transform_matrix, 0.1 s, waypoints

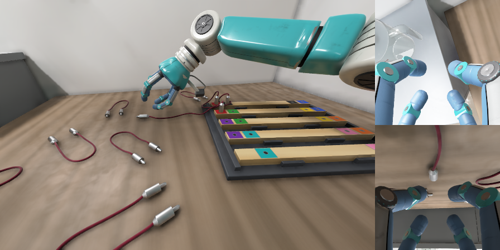R 534 76 63, -3 71 -71, -72 48 51, 35, tips 0 -24 123, 24 0 123, 0 24 124, -24 0 123. L 463 459 429, 52 23 -82, 51 -85 8, 35, tips 0 24 123, 24 0 123, 0 -24 123, -24 0 123. Base. Head -3 32. Camera 167 -5 199, 85 -4 -52, -5 -100 0
right matrix: -0.696 -0.717 -0.033 0.534 -0.524 0.476 0.706 0.076 -0.491 0.509 -0.707 0.063; gripper: 0.035; thumb: 0.000 -0.024 0.123; index: 0.024 0.000 0.123; middle: 0.000 0.024 0.124; ring: -0.024 0.000 0.123
left matrix: 0.684 0.514 0.517 0.463 0.467 -0.854 0.231 0.459 0.560 0.084 -0.824 0.429; gripper: 0.035; thumb: 0.000 0.024 0.123; index: 0.024 0.000 0.123; middle: 0.000 -0.024 0.123; ring: -0.024 0.000 0.123
base: 0.000 0.000 0.000
head: -0.052 0.550

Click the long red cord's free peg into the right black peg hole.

right matrix: -0.708 -0.706 -0.031 0.535 -0.516 0.486 0.705 0.083 -0.482 0.515 -0.708 0.053; thumb: 0.000 -0.025 0.123; index: 0.025 0.000 0.123; middle: 0.000 0.025 0.124; ring: -0.025 0.000 0.123
left matrix: 0.684 0.514 0.517 0.463 0.467 -0.854 0.231 0.459 0.560 0.084 -0.824 0.430; gripper: 0.036; thumb: 0.000 0.025 0.123; index: 0.026 0.000 0.123; middle: 0.000 -0.024 0.124
base: 0.000 0.000 0.001
head: -0.058 0.554
